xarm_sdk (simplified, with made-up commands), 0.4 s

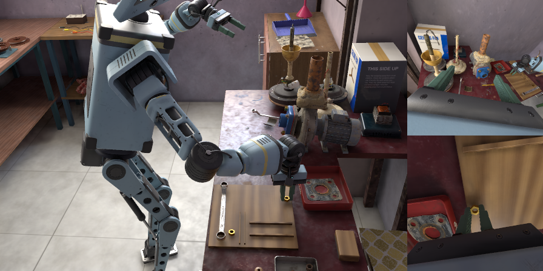R 452 -476 792, -1 0 -100, -98 22 1, 18. L 491 166 1180, 64 -67 -39, -72 -69 0, 90. Base. Camera -49 -1456 1773, 18 82 -55, 97 -25 -6
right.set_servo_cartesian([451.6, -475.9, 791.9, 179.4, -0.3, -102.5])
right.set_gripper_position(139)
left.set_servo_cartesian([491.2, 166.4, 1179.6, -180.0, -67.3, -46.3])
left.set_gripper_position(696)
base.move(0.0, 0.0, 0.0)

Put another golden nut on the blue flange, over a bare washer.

right.set_servo_cartesian([452.1, -472.2, 843.2, 183.0, -3.6, -97.0])
right.set_gripper_position(0)
left.set_servo_cartesian([490.9, 166.6, 1180.2, -180.2, -67.3, -46.1])
base.move(-0.1, 0.0, 0.0)
